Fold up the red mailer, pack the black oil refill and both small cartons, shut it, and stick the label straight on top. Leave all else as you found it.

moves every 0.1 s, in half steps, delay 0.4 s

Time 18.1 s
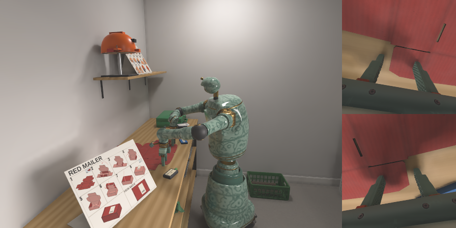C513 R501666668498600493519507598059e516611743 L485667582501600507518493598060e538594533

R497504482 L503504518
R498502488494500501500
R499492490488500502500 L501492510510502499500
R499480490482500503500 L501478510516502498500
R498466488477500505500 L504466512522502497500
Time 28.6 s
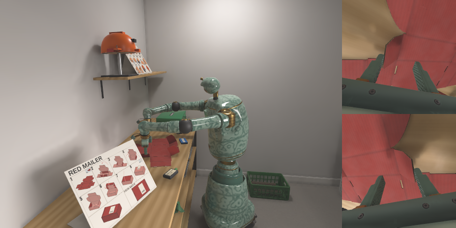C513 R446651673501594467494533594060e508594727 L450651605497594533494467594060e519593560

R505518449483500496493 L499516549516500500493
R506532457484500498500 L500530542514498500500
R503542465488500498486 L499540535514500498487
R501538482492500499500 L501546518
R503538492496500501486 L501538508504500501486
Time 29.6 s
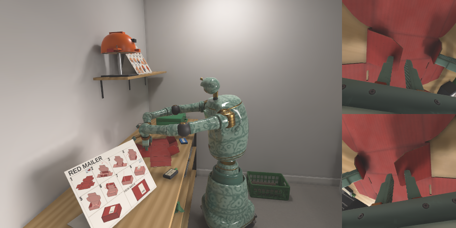C513 R447656655503587451494550587023e507600721 L450656622497587550495450587024e518600567

R502514498514500500500 L502516502488500500500
L500508500494500501500
R500504500502500502500
R500502500
hold
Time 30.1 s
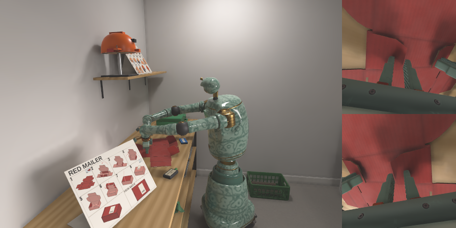C513 R447662654502593464494536593020e506601713 L449663624498593536494464593020e516600574

R502494502502500500506 L502494498498500498506
R504458516506500499500 L506456485492500499500
R511418533512500500514 L512416470486500500518
R531406548518500501500 L536404456482500501500
R555420561520500501517 L561420447480500499516
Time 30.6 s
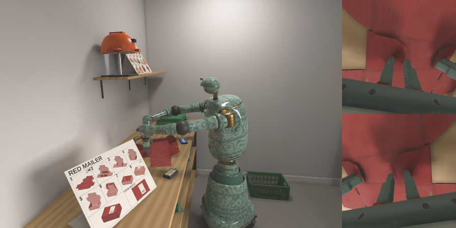C513 R447663654502594467494534594026e506600712 L449663624498594534494466594022e516600575

R564454577520498501500 L573454431480502499500
R562482594518494501515 L572482415482506499516
R554506603516492500500 L567506403486508498500
R546522606512490500516 L560522398488510498515
R542536605512488500500 L556536401488510498500
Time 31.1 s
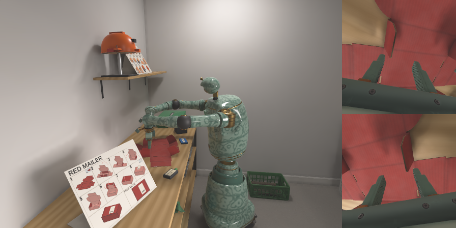C513 R455645665501598479494521598057e507588723 L458645614497598521494479598056e518587564

R541548599510488501512 L551548410488512500513
R536572580510484501500 L542572427490516499500
R528588554508484499500 L533588449492518499500
R516574526504488499500 L519576475
R505546507 L507546493
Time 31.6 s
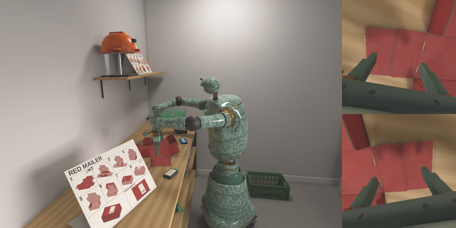C513 R467650691500600492485508599099e515584746 L474650589498600508501492600099e530583542

R502522502 L502522500
R502512500 L500510500
L500506500
hold
hold
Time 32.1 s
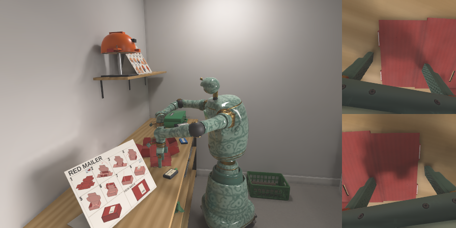C513 R472666701500600496476504597100e520591754 L480666580499600504511496599100e535590536

R503506492 L501504510
R502506484498500498500 L503504518
R503508479 L503506522
R501512482 L501510518
R502512484 L500510514
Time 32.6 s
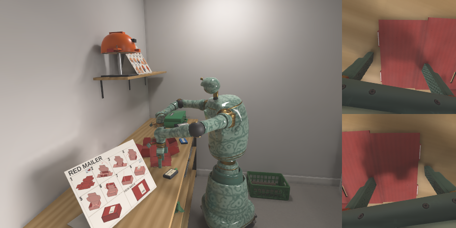C513 R472666701500600497476503597100e519591753 L480667580499600503510497599100e534590536

R502510484496500501500 L500508516504500501500
R500498488490500514500 L500496516510500515500
R499486492482502531488 L500484512515498532487
R496484501480504554500 L496482503514496555500
R497482494475508562481 L497480505518492564479
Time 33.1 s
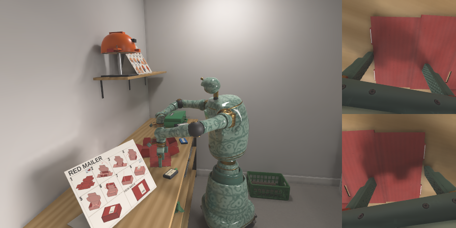C513 R472666697500600497476503597100e518592751 L480667583498600502510498599102e533590537

R495476497448524532500 L496476501546476540500
R493468491418532494478 L493468505580470504479
R490474501415514470500e561540542 L492474497588488481500e562540469
R496484503424488467500e537556517 L497484496579512476500e535556489
R499490508432472466483e507562493 L500494488571528473483e503562510
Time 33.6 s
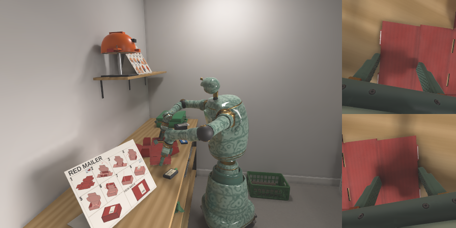C513 R471664700464592485482509598076e528594764 L479664581462592510505491599075e545593526

R501494506438464461500 L501496492568536470500e464556532
R500488498449468469480 L500488502555532476480
R499478494469484484500 L499478506531518489500
R503476495487496496482 L503476506512506498482
R504484497 L505484503
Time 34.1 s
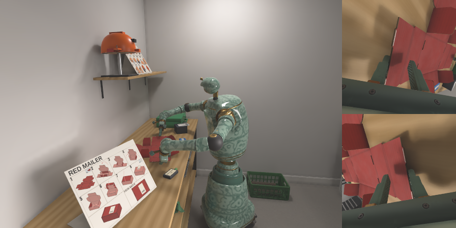C513 R470659702490572431495569572038e540606772 L478660579481572567495431572038e558605520

hold
hold
R501500506504500501500
hold
hold
